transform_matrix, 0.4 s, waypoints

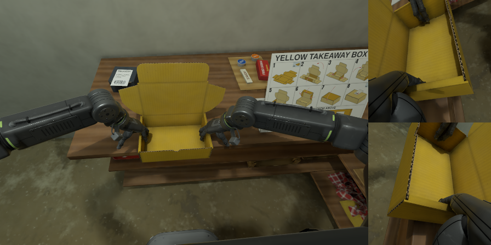R 451 -148 850, -8 -17 -98, 50 85 -19, 81, tips 12 -11 103, 20 89 104, 5 90 105, -8 34 55, -18 33 50. L 450 149 882, -19 30 -93, -49 79 36, 81, tips 12 10 103, 20 -88 105, 5 -92 105, -8 -33 56, -18 -32 50. Base. Head -5 53. Camera 123 -8 1420, 60 -5 -80, -8 -100 0
right matrix: -0.863 0.498 -0.083 0.451 0.505 0.846 -0.170 -0.148 -0.014 -0.189 -0.982 0.850; gripper: 0.081; thumb: 0.012 -0.011 0.103; index: 0.020 0.089 0.104; middle: 0.005 0.090 0.105; ring: -0.008 0.034 0.055; little: -0.018 0.033 0.050
left matrix: -0.848 -0.493 -0.193 0.450 -0.530 0.794 0.299 0.149 0.006 0.356 -0.934 0.882; gripper: 0.081; thumb: 0.012 0.010 0.103; index: 0.020 -0.088 0.105; middle: 0.005 -0.092 0.105; ring: -0.008 -0.033 0.056; little: -0.018 -0.032 0.050
base: 0.000 0.000 0.000
head: -0.081 0.931

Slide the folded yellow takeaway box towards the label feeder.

right matrix: -0.868 0.481 -0.120 0.446 0.496 0.843 -0.208 -0.150 0.001 -0.241 -0.971 0.835; gripper: 0.072; thumb: 0.012 -0.010 0.103; middle: 0.003 0.080 0.107; ring: -0.009 0.035 0.058; little: -0.017 0.033 0.050
left matrix: -0.849 -0.494 -0.188 0.452 -0.529 0.795 0.297 0.151 0.003 0.352 -0.936 0.874; gripper: 0.071; thumb: 0.013 0.010 0.103; index: 0.020 -0.089 0.104; middle: 0.002 -0.078 0.106; little: -0.017 -0.032 0.050
